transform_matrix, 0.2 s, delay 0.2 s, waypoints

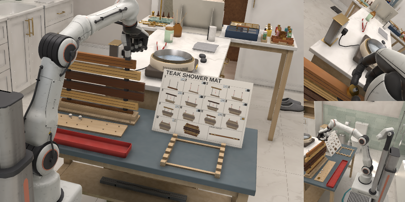R 702 -94 312, 0 -1 -100, 100 2 0, 7, tips 16 46 155, 33 84 156, 9 64 98, -14 59 88, -31 58 79. Base. Camera -880 -625 856, 88 23 -41, 28 -96 7
matrix: -0.018 1.000 -0.004 0.702 1.000 0.018 -0.011 -0.094 -0.011 -0.004 -1.000 0.312; gripper: 0.007; thumb: 0.016 0.046 0.155; index: 0.033 0.084 0.156; middle: 0.009 0.064 0.098; ring: -0.014 0.059 0.088; little: -0.031 0.058 0.079
base: 0.000 0.000 0.000

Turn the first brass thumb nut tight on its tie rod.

matrix: -0.018 1.000 -0.004 0.702 1.000 0.018 -0.011 -0.093 -0.011 -0.004 -1.000 0.312; gripper: 0.000; thumb: 0.027 0.053 0.152; index: 0.027 0.079 0.153; middle: 0.009 0.064 0.097; ring: -0.014 0.059 0.087; little: -0.031 0.058 0.078
